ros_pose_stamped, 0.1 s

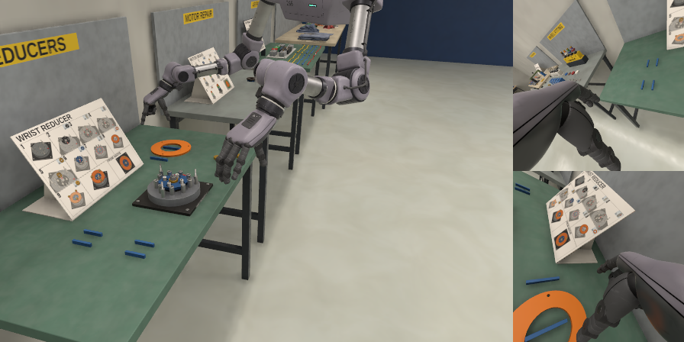R 497 -424 138, 3 2 -100, 100 -9 3, 71, tips 15 -12 123, 26 104 125, 5 44 74, -11 40 66, -27 38 59. L 593 424 300, 0 0 -100, -100 0 0, 96, tips 15 12 123, 26 -105 124, 5 -106 125, -16 -106 122, -40 -102 103. Base. Camera 1009 1075 692, -51 -73 -46, -83 56 3
right_pose: {position: {x: 0.4970, y: -0.4245, z: 0.1384}, orientation: {x: 0.737, y: 0.675, z: 0.019, w: 0.002}}
right_gripper: {position: 0.0709}
right_thumb: {thumb_x: 0.0147, thumb_y: -0.0118, thumb_z: 0.1231}
right_index: {index_x: 0.0258, index_y: 0.1045, index_z: 0.1246}
right_middle: {middle_x: 0.0050, middle_y: 0.0437, middle_z: 0.0740}
right_ring: {ring_x: -0.0113, ring_y: 0.0401, ring_z: 0.0659}
right_little: {little_x: -0.0271, little_y: 0.0379, little_z: 0.0591}
left_pose: {position: {x: 0.5926, y: 0.4244, z: 0.2996}, orientation: {x: 0.707, y: -0.707, z: -0.002, w: 0.001}}
left_gripper: {position: 0.0960}
left_thumb: {thumb_x: 0.0150, thumb_y: 0.0120, thumb_z: 0.1231}
left_index: {index_x: 0.0259, index_y: -0.1054, index_z: 0.1244}
left_middle: {middle_x: 0.0050, middle_y: -0.1062, middle_z: 0.1253}
left_ring: {ring_x: -0.0161, ring_y: -0.1063, ring_z: 0.1217}
left_little: {little_x: -0.0397, little_y: -0.1020, little_z: 0.1032}
base: {forward: 0.0000, left: 0.0000, turn_left: 0.000}

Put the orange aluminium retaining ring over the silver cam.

right_pose: {position: {x: 0.4969, y: -0.4242, z: 0.1380}, orientation: {x: 0.738, y: 0.675, z: 0.017, w: 0.003}}
right_thumb: {thumb_x: 0.0147, thumb_y: -0.0120, thumb_z: 0.1230}
right_index: {index_x: 0.0257, index_y: 0.1046, index_z: 0.1245}
right_middle: {middle_x: 0.0050, middle_y: 0.0434, middle_z: 0.0739}
right_ring: {ring_x: -0.0113, ring_y: 0.0401, ring_z: 0.0661}
right_little: {little_x: -0.0273, little_y: 0.0378, little_z: 0.0586}
left_pose: {position: {x: 0.5925, y: 0.4247, z: 0.2999}, orientation: {x: 0.707, y: -0.707, z: 0.000, w: 0.000}}
base: {forward: 0.0000, left: 0.0000, turn_left: -0.091}
